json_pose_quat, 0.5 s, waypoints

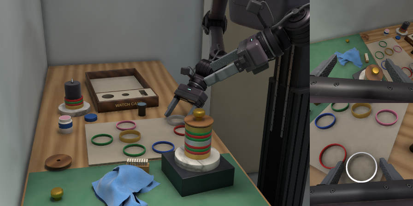R 341 -68 26, 68 22 -70, 31 -95 0, 82. L 458 333 322, 67 -51 -54, -61 -79 -1, 110. Base. Camera 922 1054 587, -37 -85 -37, -91 40 0
{"right": {"position": [0.341, -0.068, 0.026], "rotation": [0.060, -0.911, -0.143, -0.383], "gripper": 0.082}, "left": {"position": [0.458, 0.333, 0.322], "rotation": [0.150, 0.830, -0.285, 0.456], "gripper": 0.110}, "base": [0.000, 0.000, 0.000]}

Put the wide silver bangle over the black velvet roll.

{"right": {"position": [0.341, -0.068, 0.025], "gripper": 0.064}, "left": {"rotation": [0.149, 0.830, -0.285, 0.456]}}
